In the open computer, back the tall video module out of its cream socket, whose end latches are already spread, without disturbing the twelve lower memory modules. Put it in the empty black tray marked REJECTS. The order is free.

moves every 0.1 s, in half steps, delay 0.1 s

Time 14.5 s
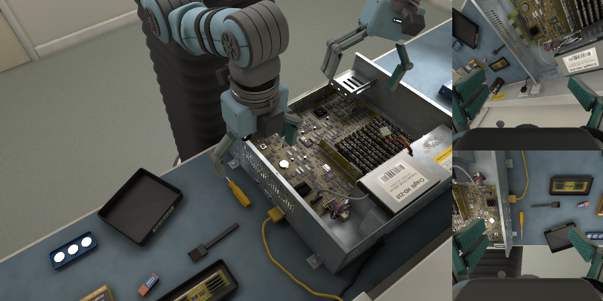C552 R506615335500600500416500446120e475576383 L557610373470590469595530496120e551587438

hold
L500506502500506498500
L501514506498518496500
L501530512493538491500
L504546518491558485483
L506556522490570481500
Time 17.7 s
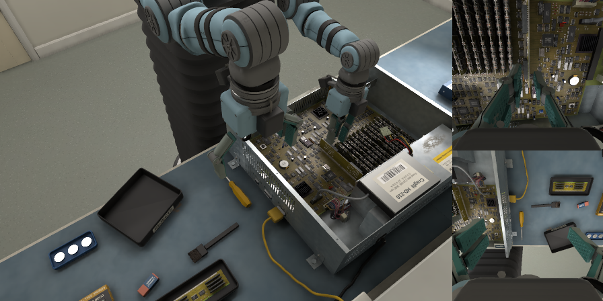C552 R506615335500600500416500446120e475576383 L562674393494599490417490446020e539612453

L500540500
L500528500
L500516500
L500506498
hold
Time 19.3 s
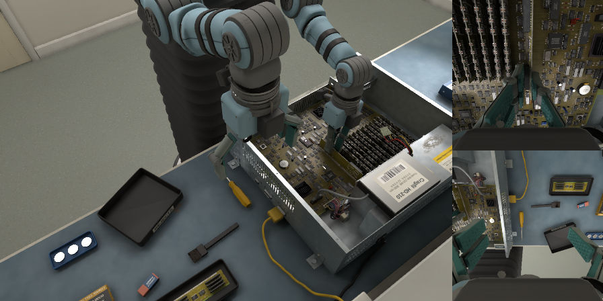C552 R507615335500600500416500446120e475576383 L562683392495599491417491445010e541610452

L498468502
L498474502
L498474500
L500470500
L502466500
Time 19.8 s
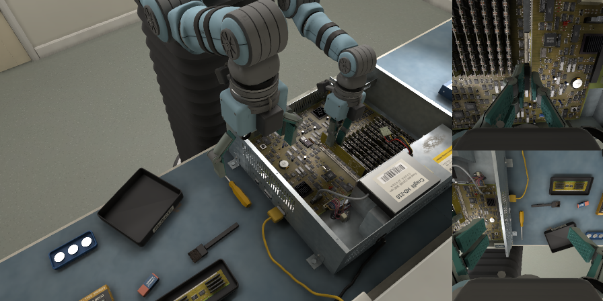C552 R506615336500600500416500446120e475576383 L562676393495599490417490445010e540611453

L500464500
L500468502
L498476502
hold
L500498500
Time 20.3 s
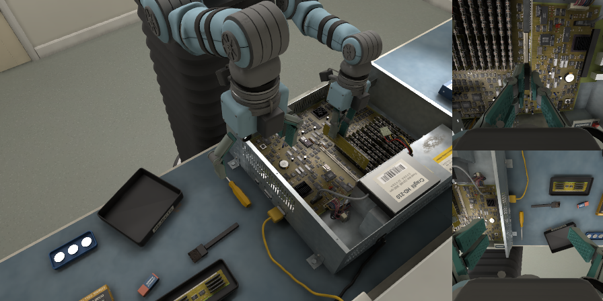C552 R506615335500600500416500446120e475576383 L562667393494599490417490445010e538612453

hold
hold
R504500502498496500500 L498492502498504502500
R507500505498490498493 L494484505497512506500
R515500509496482498500 L491482509495524511500
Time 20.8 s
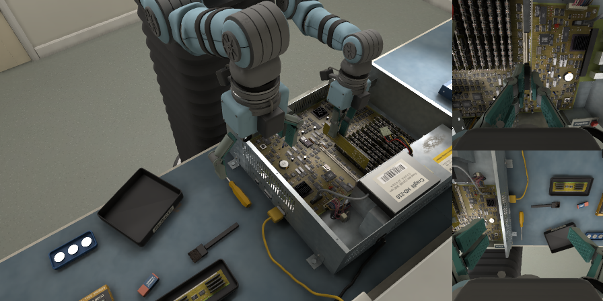C552 R507615335500600500417500445120e476576384 L562666393494599490416489446010e539612453

R521500510494472499476 L489480509491536513500
R529502513492462497500 L494478503485544511500
R538504516491454495471 L499472492482548506500
R542504518489450495500 L508466477480548498500
R540504518489450495471 L513464463481546490500
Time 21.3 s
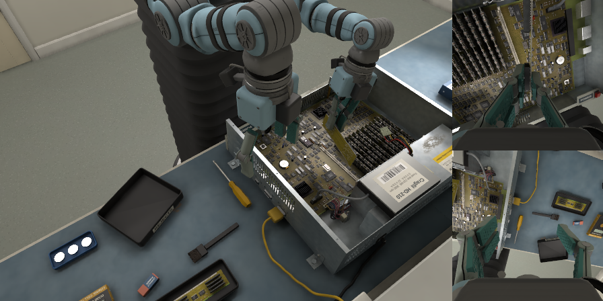C552 R513615338504600494436498423088e479580387 L560660393481597484405478478010e542613455

R538502516489450495500 L518464454482542482500
R540504516489448495471 L519464446482538478500
R540504518489448495500 L517466444484536475500
R542504520489448493481 L517470442485538473500
R542504518489448493500 L513474445487540471500
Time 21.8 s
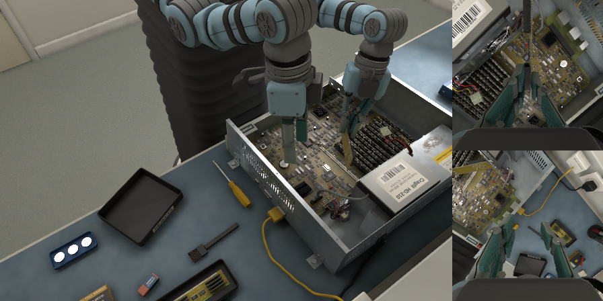C552 R524616343512598488479491403040e483585393 L564651381487596475402492520010e544606448

R542504518487448495500 L507476449487542473500
R540504518487450495500 L504476455490542475500
R540504518489450495500 L502474458490544477500
R540506518489450495500 L503468464492544479500
R540508518489450495500 L503462472492540483500
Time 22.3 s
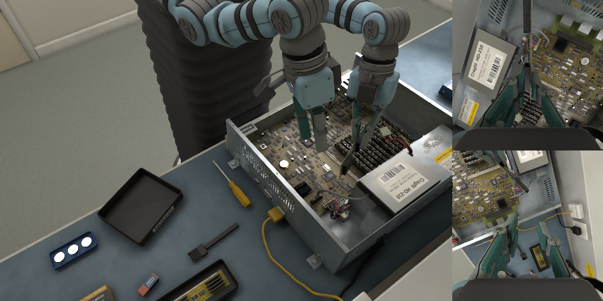C552 R537618348524596486530479407032e487587398 L566644367498595468422518559010e544595440

R534510515491456495500 L502464482495530486500
R527510511491464495500 L501470488497524490500
R517508508494474497500 L499480494499518494500
R508506503498484496500 L500488498500510496500
R502504500500494498500 L500494500500504498500
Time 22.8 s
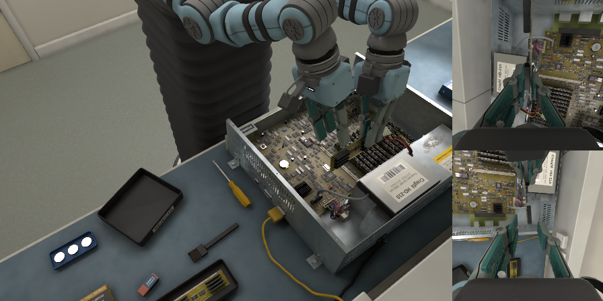C552 R544620351531594488557472423032e488587399 L567637363499594466440527575010e545591438

R500502500
hold
hold
R504512498500500498489
R508526495
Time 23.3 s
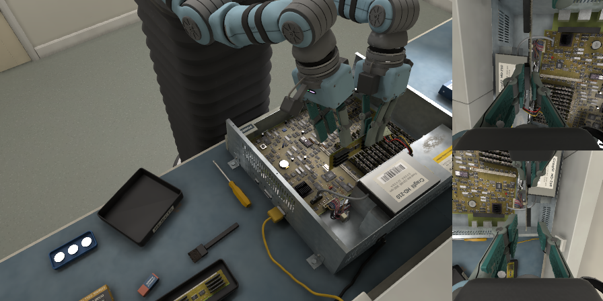C552 R544621351532594489558471424031e487588399 L567636363500594466441528576010e545591438

R509538493500500498500
R513544493
R514540495500500498500
R510530495
R506518497
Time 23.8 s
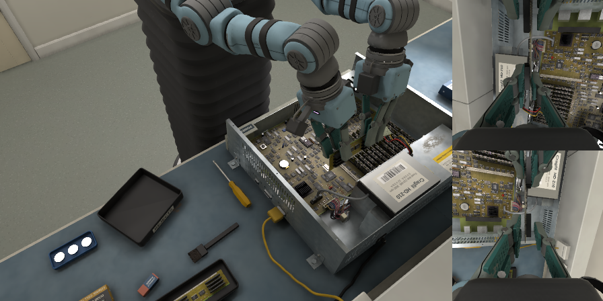C552 R547631349534594490558471424021e487587399 L567636363500594466441528576010e545591438

R504510500
hold
hold
R498500500500500500479
hold
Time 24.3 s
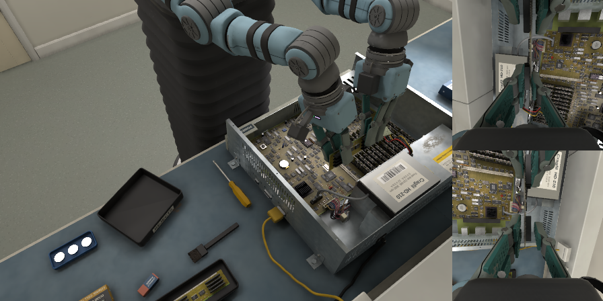C552 R548633349534593489558470424021e487587398 L567636363500594466441528576010e545591438

hold
hold
hold
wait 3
L500500500500500500518
hold
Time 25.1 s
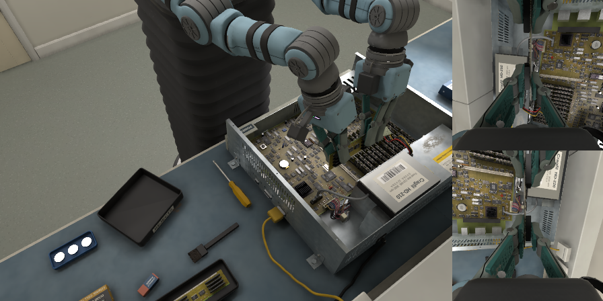C552 R548633349534593489558470424009e487587398 L567636363500594466442527576010e545591438

hold
hold
hold
hold
L500494502
L501482508
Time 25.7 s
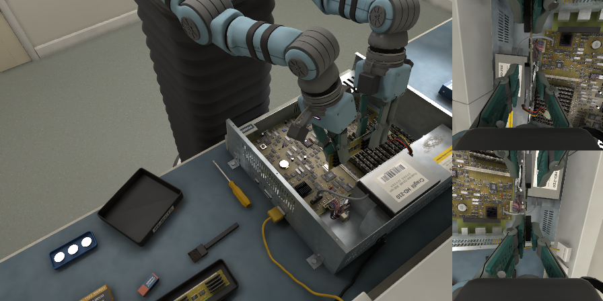C552 R548633349534593489558470424009e487587398 L567636363500594466442527576028e545591438

R492500501 L502466516
R480500500 L506450526
R456502500 L516446537500500500540
R426506501 L526454546502500500540
R406510503500500500500 L533466551502500500540
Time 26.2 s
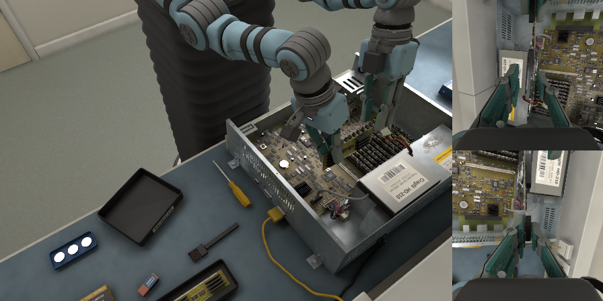C552 R543634349534593489558470424009e484592399 L569626368500594465441528576028e545594439

R396514502498500498500 L537480549502500500540
R396516500498502498500 L532492539502500500540
R394516500500502498500 L523496526502500500540
R394516500500502496500 L511498513502500500529
R392518500497504494500 L505500506
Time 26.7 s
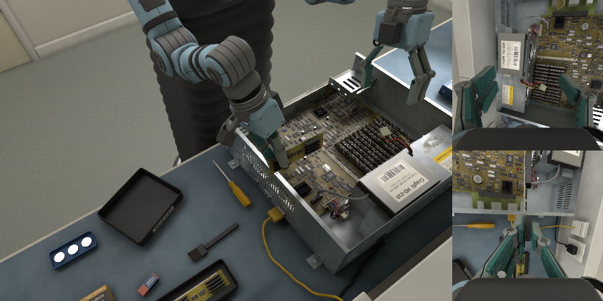C552 R517636349537592486556466424009e466611402 L577621379500594465441528576104e551597444

R393520498497504494500
R393522498497504494500
R394522500497504494500
R394524500495504492500
R394526500495504492500
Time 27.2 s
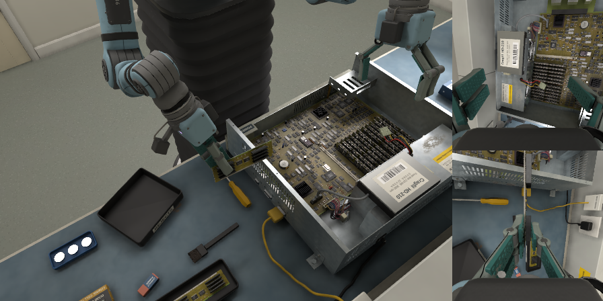C552 R488641349542589481551460424009e433619403 L577621379500594466441528576120e551597444

R394526500497504492500
R396528500497504492500
R396530502495504492500
R402532501495504492500
R402536501495504492500
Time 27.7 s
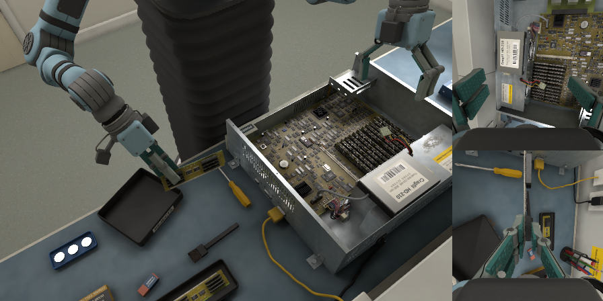C552 R460649350548584476544453424009e393606409 L577621379500594466441528576120e551597444

R404540501495502494500
R403546499495502494500
R409554499496504496500
R415562498496506496500
R432564498
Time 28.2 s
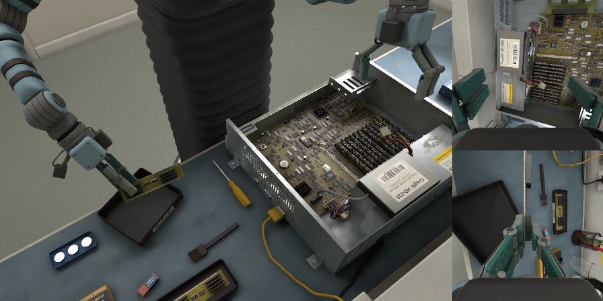C552 R434661350553580471539447425009e377588413 L577621379500594466441528576120e551597444

R454562500
R478550502
R494530503500502500500
R502514502
R504506502
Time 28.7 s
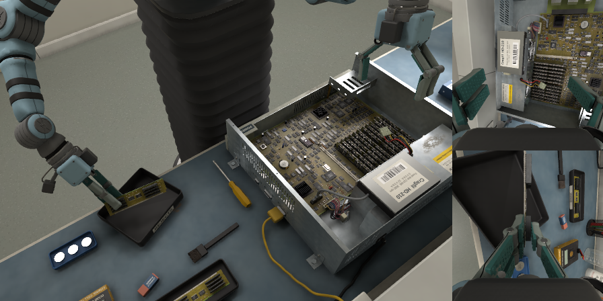C552 R423675350553579469537445425009e381598417 L577621379500594466441528576120e551598444

hold
hold
hold
R502508498
R504518496500498500500
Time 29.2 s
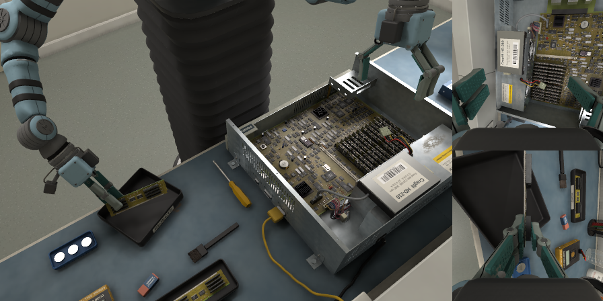C552 R423676350553579469537446425009e382599418 L577621379500594466441528576120e551597444

R506528495
R504534496
R502532498
R500526500
R500518500
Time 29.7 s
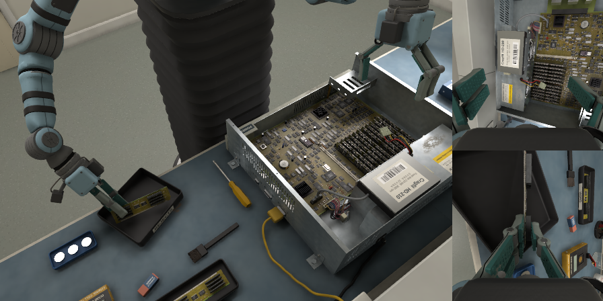C552 R424685349554579470538446425009e390607417 L577621379500594466441528576120e551597444

R500510500
R500504502
hold
hold
hold
R500500500500500500510
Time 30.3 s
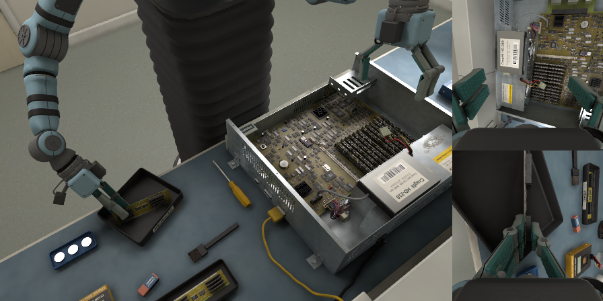C552 R424686349553579470538446425009e391608417 L577621379500594466441528576120e551597444

R500500500500500500506
hold
hold
R498494502
R495484509
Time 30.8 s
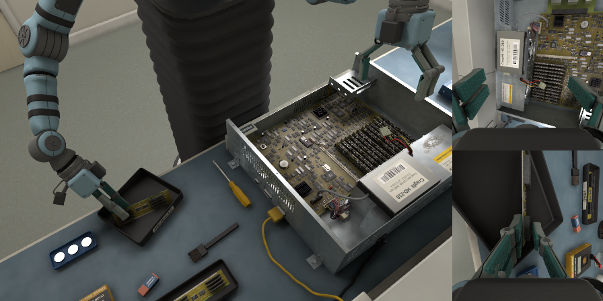C552 R424686349553579470538446425015e391608417 L577621379500594466441528576120e551597444

R495482513500500500508
R494488517
R492494519
R492494519
R492488517
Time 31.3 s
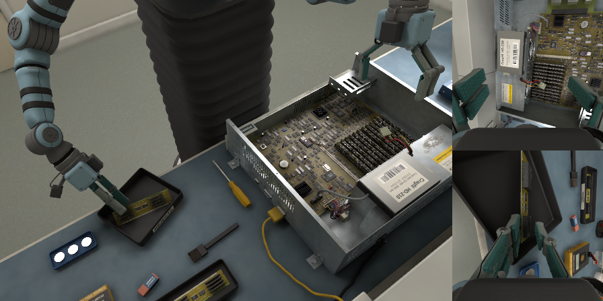C552 R422683352553579470538446425023e386604419 L577621379500594466441528576120e551597444

R491476513502500500500
R491462511505500508514
R487450513510500517500
R483446514512500521540
R477446514514498523540
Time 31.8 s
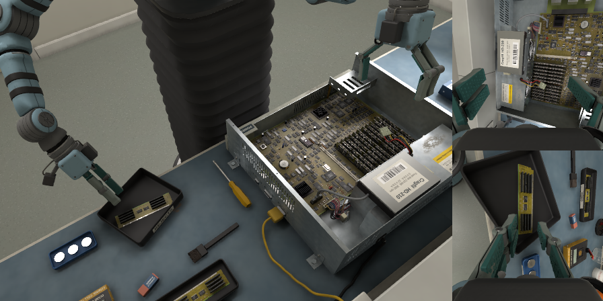C552 R419675356548583472540451423038e377592419 L577621379500594466441528576120e551597444

R477456514512498519540
R485472511509500511540
R493486507505500506538
hold
hold
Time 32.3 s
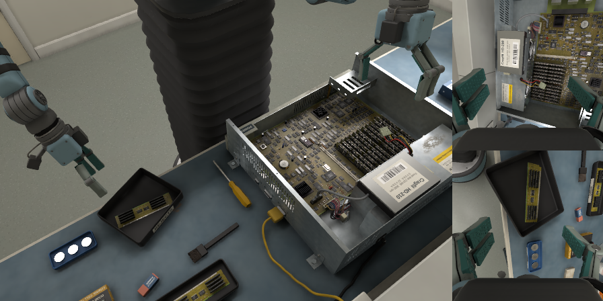C552 R415666359535591479546463419115e375568405 L577621379500594466441528576120e551597444

hold
R500498502
hold
hold
hold
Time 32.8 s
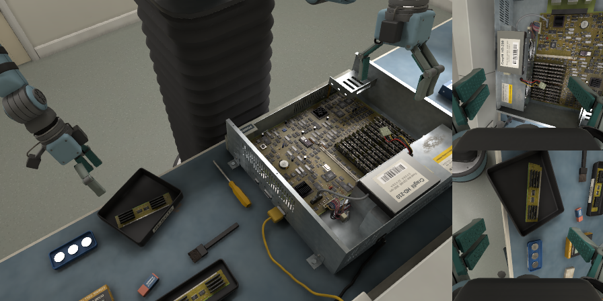C552 R415666359535591479547464419120e375566404 L577621379500594466441528576120e551597444

hold
hold
hold
hold
hold
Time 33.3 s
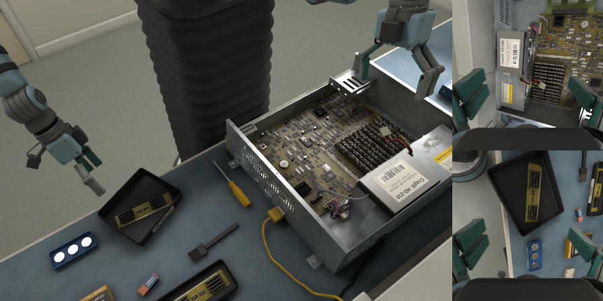C552 R415666359535591479547464419120e375566404 L577621379500594466441528576120e551597444

hold
hold
hold
hold
hold
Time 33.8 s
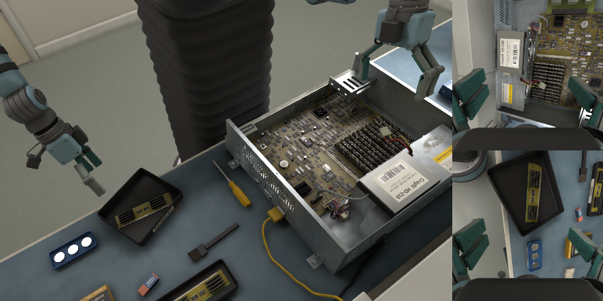C552 R415666359535591479547464419120e375566404 L577621379500594466441528576120e551597444

done
